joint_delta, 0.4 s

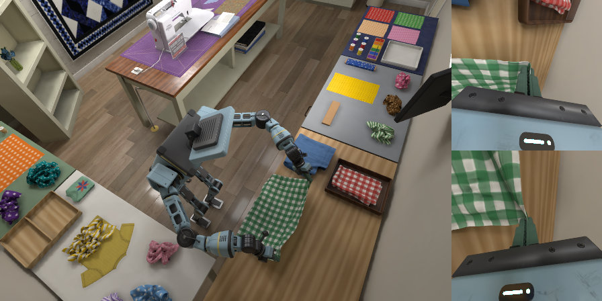R joints 111 40 -74 68 -113 54 -72, 773 -299 163, 69 15 -70, 69 15 71, 2. L joints 122 33 -95 70 72 -47 121, 773 216 161, 68 -17 -71, 69 -17 71, 2. Torso joints 374. Base. Camera 774 -615 1576, -33 46 -82, 87 49 -8

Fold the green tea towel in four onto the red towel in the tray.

R506462504426516490457502 L490464514424526507446498 B500500500
